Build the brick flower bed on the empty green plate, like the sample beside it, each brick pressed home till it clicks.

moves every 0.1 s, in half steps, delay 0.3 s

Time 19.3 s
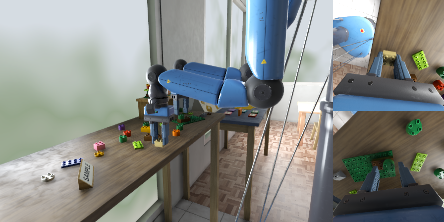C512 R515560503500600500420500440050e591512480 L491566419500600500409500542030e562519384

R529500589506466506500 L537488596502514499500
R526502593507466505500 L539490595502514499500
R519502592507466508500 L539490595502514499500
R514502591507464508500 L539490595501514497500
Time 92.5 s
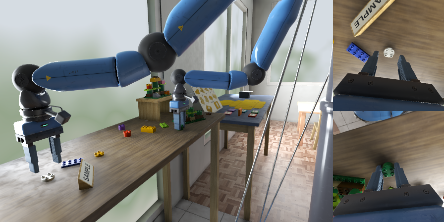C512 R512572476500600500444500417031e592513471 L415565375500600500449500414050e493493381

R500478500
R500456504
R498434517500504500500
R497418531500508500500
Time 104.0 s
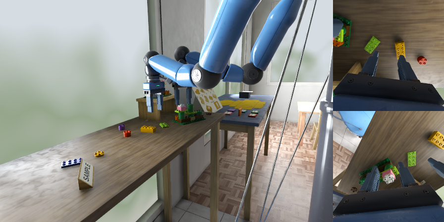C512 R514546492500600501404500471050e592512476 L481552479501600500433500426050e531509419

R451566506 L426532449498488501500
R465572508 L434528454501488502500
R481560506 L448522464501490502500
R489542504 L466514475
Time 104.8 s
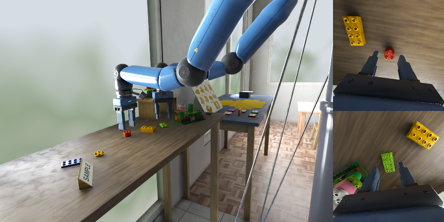C512 R492565494500600500404500471050e571500479 L453565460500600500446500416050e519506414

R502516499
R502532499 L500500500
R502536499
R500530500
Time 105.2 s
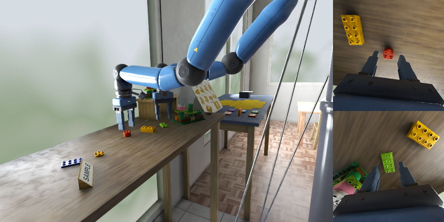C512 R493565494500600500404500471050e571500479 L453565460500600500446500416050e518506414

R500520500
R500510500
hold
hold
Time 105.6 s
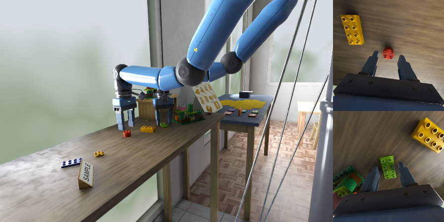C512 R493573494500600500404500471050e571500479 L453565460500600500446500416050e518506414

R500498500500500500460
R500500500500500500460
R500500500500500500460
R500498500500500500460
R502498499500500500467
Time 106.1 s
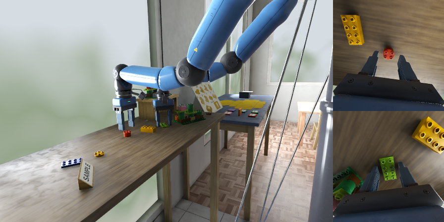C512 R493573494500600500404500471050e570500479 L453565460500600500446500416050e518506414

hold
R502496499
R501476502500502500500
R504452503
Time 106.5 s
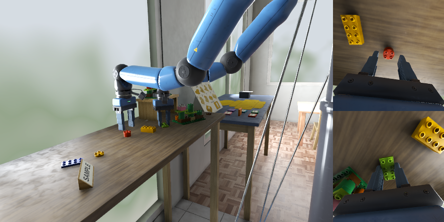C512 R493573494500600500404500471031e570500479 L453565460500600500446500416050e518506414

R514426508500508500500
R525410516500518500500
R535410526499526498500
R541418537499530498500
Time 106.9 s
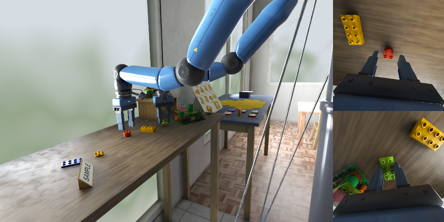C512 R493568494500600500404500472031e572501479 L453565460500600500446500416050e518506414

R547444547499534498500
R550472553501536497500
R550488557501538497500
R551496559500538500500
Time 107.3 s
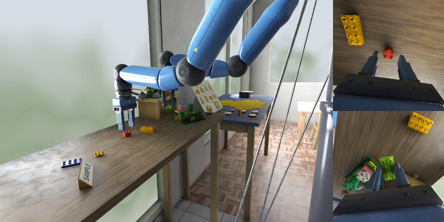C512 R500549499499600500401499490031e577504481 L453565460500600500446500416050e518506414

R552500556500538500500
R552502553500538500500
R552502549502538499500
R551504543502538499500
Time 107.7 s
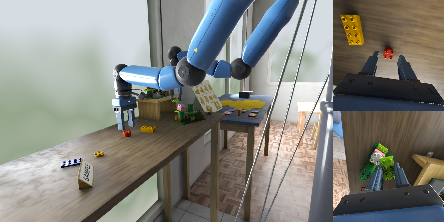C512 R511545512500600500402500518031e584507485 L453565460500600500446500416050e518506414

R552506533500538500500
R552506524500536500500
R555512513499536498500
R556518501499538498500
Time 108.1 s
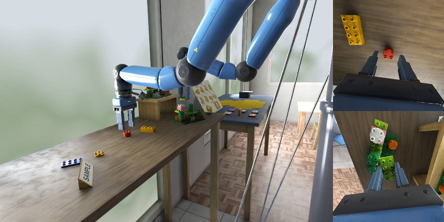C512 R523545523500600500411500546031e591510488 L453565460500600500446500416050e518506414

R553534489500536500500
R548548483502530499500
R532548483502520499500
R517540489500510500500
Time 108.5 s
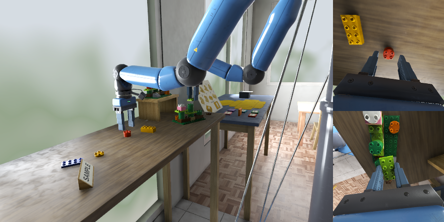C512 R535548526500600499428500570031e599514486 L453565460500600500446500416050e518506414

R506524494
R502508499
hold
hold
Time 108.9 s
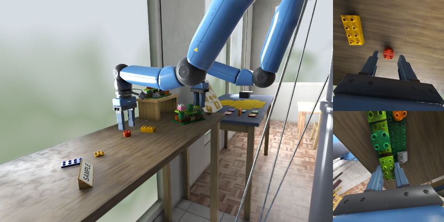C512 R542558523500600500441500581031e608517481 L453565460500600500446500416050e518506414

R498504496
R495510496
R496510497
R497504499
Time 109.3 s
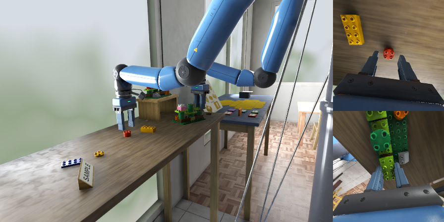C512 R542559523500600500441500581031e608517481 L453565460500600499446500416050e518506414

R499504498
R499506498
R502514499
R504520498
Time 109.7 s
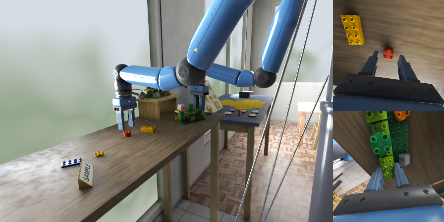C512 R542561522500600500441500581031e608517480 L453565460500600500446500416050e518506414

R504520498
hold
hold
R502508499 L498514501500498500500
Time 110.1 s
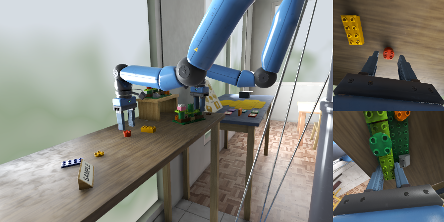C512 R542562522500600501441499581031e608517480 L453565460500600500446500416050e518506414

R500500500 L498528501
L500530500
L500524500
L500516500
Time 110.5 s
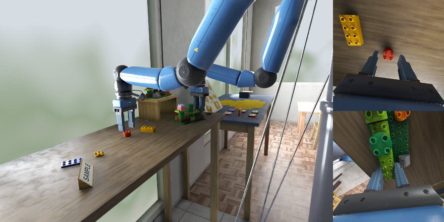C512 R542562522500600500441500581031e608517480 L453567460500600500447500415050e518506414

L500508500
hold
hold
R500498500500500500519 L502500499500500500460
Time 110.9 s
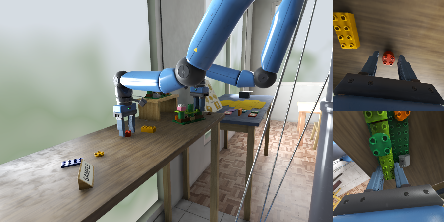C512 R541562522500600500441500581031e608517480 L453572460500600500447500415050e518506414

L502500499500500500460
L500498500500500500460
L500498500500500500460
L500500500500500500469
hold
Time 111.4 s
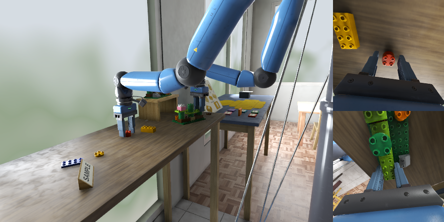C512 R541562522500600500441500581031e608517480 L453572460500600500447500415042e518506414

R500498500 L500496500
R501480502 L503476501
R503462505 L509456504
R508462523500502500500 L529450519500502500500
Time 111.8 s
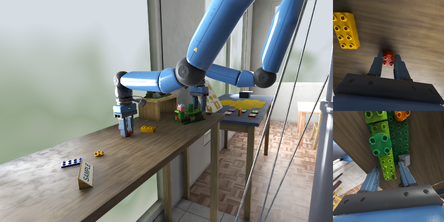C512 R541562522500600500441500581050e608517480 L453572460500600500447500415030e518506414

R513474545500504500500 L552454536500506500500
R520488569500506500500 L570462548500510500500
R527500586500506500500 L579466557499510498500
R529514594500506500500 L586468560499510498500
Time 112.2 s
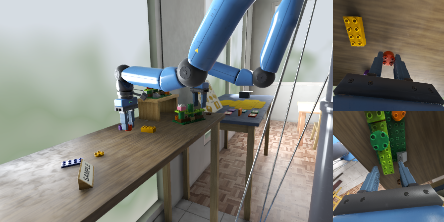C512 R542556524500600500441500581050e607517482 L456564462500600500446500416030e520507414

R526526593500506500500 L586468560502510499500
R523532583500506500500 L585470558502510499500
R522532573502506499500 L582470558499510498500
R518526557 L584468557499512498500
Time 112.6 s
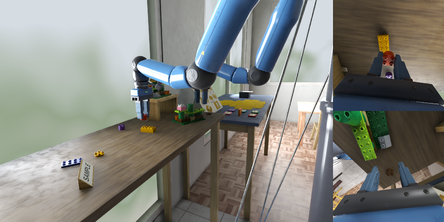C512 R547556542500600500445500584050e605515489 L473556474500600499440499420030e528509417

R512518539503502501500 L585466558502512499500
R506508519 L585470558502510499500
R502500504500502500500 L586474560500510500500
L586482560500510500500
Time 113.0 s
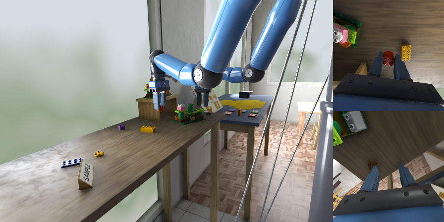C512 R552563558500600499449501586050e603512497 L491549487500600500434499425030e534509422

L586492560499512498500
L587500562501512497500
L588504561502510499500
R500500500 L586506560502510499500
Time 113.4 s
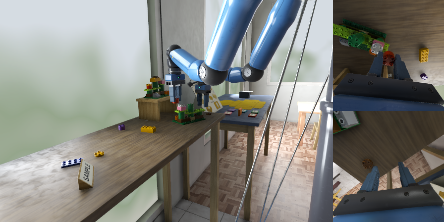C512 R553564561500600500450500586050e603511499 L511544500499600500428499431030e540507429

R500500500 L582512558500510500500
L566532546500508500500
L547550531502506499500
L526552518502504499500
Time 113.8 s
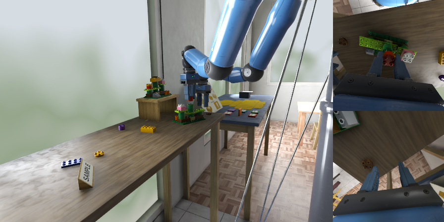C512 R553564561500600500450500586050e603511499 L530544514500600500422500437030e546503438

L511542508
L503524501
L500506500
hold
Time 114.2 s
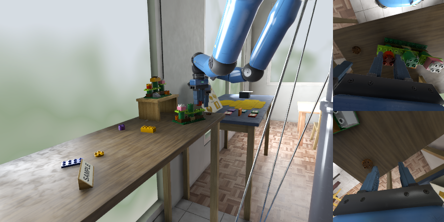C512 R553564561500600500450500586050e603511499 L541554522500600499419499441030e551500443

hold
L499504498
L499506498500502500500
L499508498
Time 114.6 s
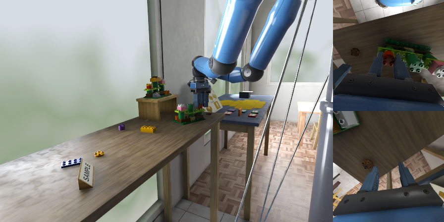C512 R553564561500600500450500586050e603511499 L542557522500600500419500441030e551500443

L499510498
L499516498
L501520497
L501520497
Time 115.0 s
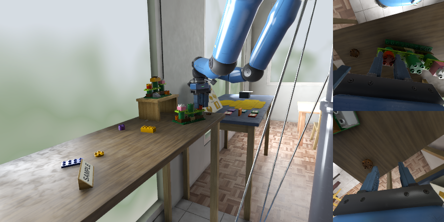C512 R553564561500600500450500586050e603511499 L541558522500600500419500442030e551500443

hold
hold
L499508498
L500500500498500501520
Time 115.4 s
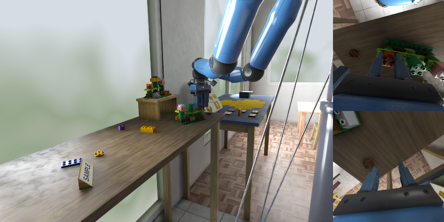C512 R553564560500600500450500586050e603511499 L541559522500600501419500442030e551500443

hold
L500498500500500500500
L499498498
hold
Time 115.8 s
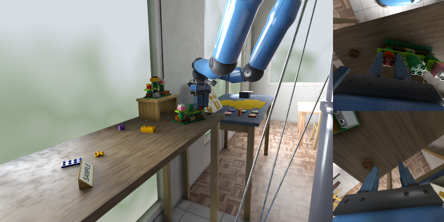C512 R553564561500600500450500586050e603512499 L542559522500600500419500442030e551500443

hold
L500496500
L500476500
L499454498
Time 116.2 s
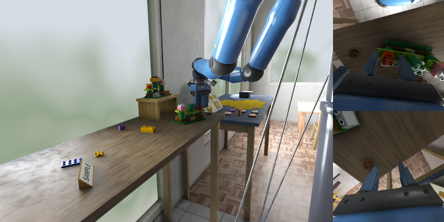C512 R553564561500600500450500586050e603511499 L541559522500600500419500442050e551500442

L492440493500498500500
L481438486500494500500
L458454469500490500500
L434474452499486498500
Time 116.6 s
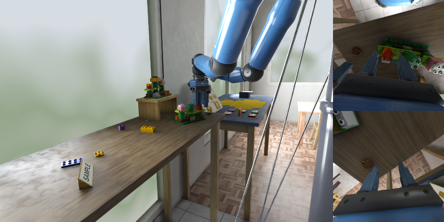C512 R553564561500600500450500586050e603511499 L541552522500600500419500442050e551500442

L420488441499480498500
L415496437500478500500
L413498438498480501500
L413500438498480501500
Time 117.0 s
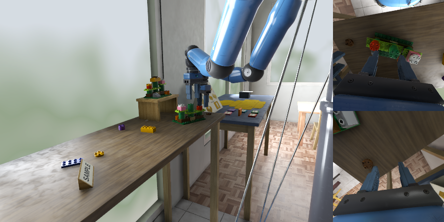C512 R553564561500600500450500586050e603511499 L530543514500600500424501435050e547502438

L415504437500478500500
L415512437500478500500
L418528442498480501500
L423546444498482501500
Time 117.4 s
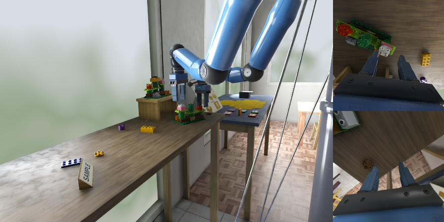C512 R553564561500600500450500586050e603511499 L510543500500600500436501423050e541507430

L426554445499482503500
L428556448501482502500
L432554451500484500500
L438548454500486500500
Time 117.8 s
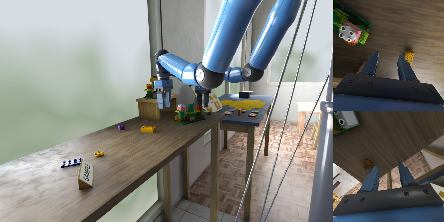C512 R553564561500600500450500586050e603511499 L493551487501600500449500414050e535509422

L450538464501488502500
L466524475499492503500
L484512488498496501500
hold
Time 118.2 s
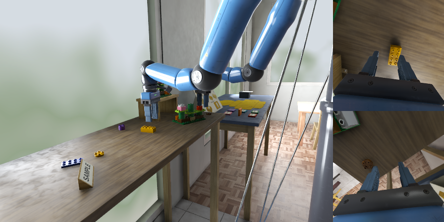C512 R553564561500600500450500586050e603511499 L478563476501600500460501409050e531510417

hold
hold
L500512500
L500526500
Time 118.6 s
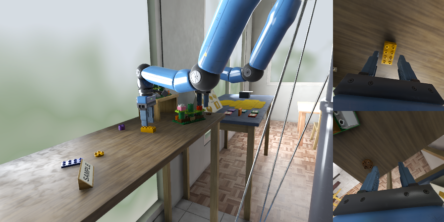C512 R553564561500600500450500586050e603511499 L475565474500600500462500407050e529510416

L500528500
L500524500
L500516500
L500508500
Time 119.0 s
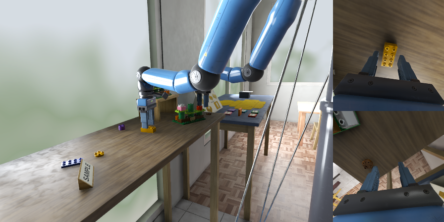C512 R553564561500600500450500586050e603511499 L475569474500600500462500407050e530510416

hold
hold
L500500500500500500460
L500500500500500500460
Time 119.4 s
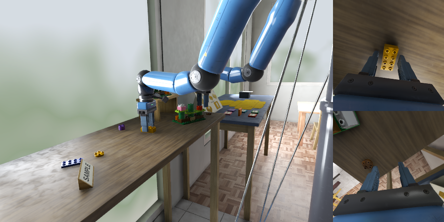C512 R553564561500600500450500586050e603511499 L475572474500600500462500407050e529510416

L500500500500500500460
hold
hold
L500498500500500500463
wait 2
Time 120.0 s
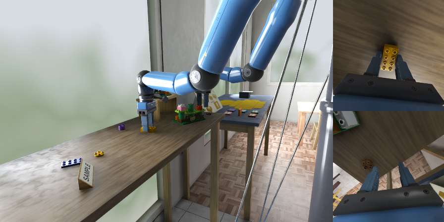C512 R553564561500600500450500586050e603511499 L475572474500600500462500407031e529510416

L502496499
L503476501
L506454503500496500500
L525444516500486500500
L544444530500476500500
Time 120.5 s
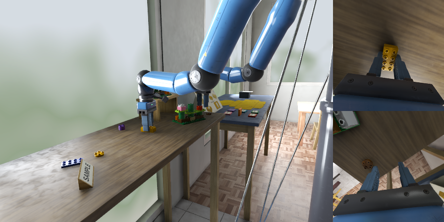C512 R553564561500600500450500586050e603511499 L475572474500600500462500407030e529510416

L560444542500468500500
L568446549500464500500
L569448551500464500500
L569450551500462500500
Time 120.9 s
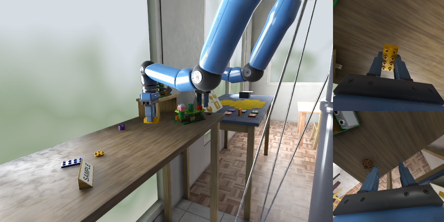C512 R553564561500600500450500586050e603511499 L480561478500600500472500404030e531510417

L568454549501462497500
L568462549501462497500
L568478549500462500500
L570492548500462500500
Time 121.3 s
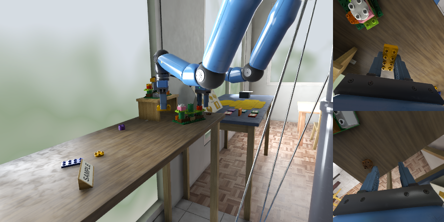C512 R553564561500600500450500586050e603511499 L495549489499600500500500400030e536509422

L571498550502462499500
L569500551502464499500
L565502547500466500500
L556504540500468500500
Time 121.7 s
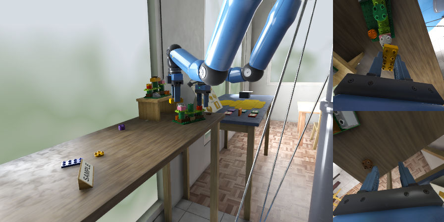C512 R553564561500600500450500586050e603511499 L511544500500600500529500404030e540507429

L541514530502476499500
L527522520502486499500
L512514509
L503504501500498500500
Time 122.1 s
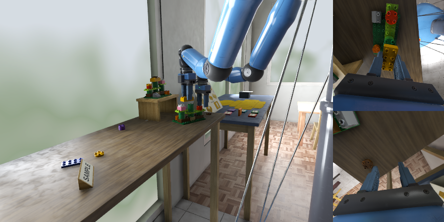C512 R553564561500600500450500586050e603511499 L525544510500600500553500415030e545504435

hold
hold
L502504499
L502508499
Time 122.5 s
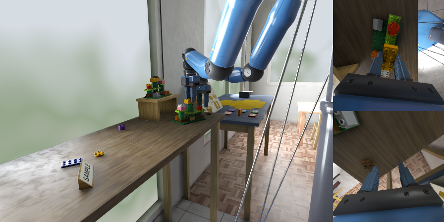C512 R553564561500600500450500586050e603511499 L528547513500600500559500419030e546504436

L500508500
L500510500
L499514498
L501522497
